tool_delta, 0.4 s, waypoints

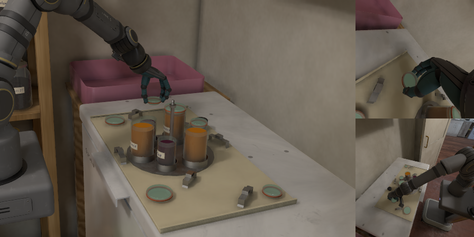R -47 480 1287, 0 100 0, 87 0 49, 39, tips 13 13 105, 18 65 106, 3 64 105. Base. Camera 562, 2 39 92, 100 -5 0

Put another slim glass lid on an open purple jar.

R416447446500499557486t501518497i499487498m500494499 B500500500
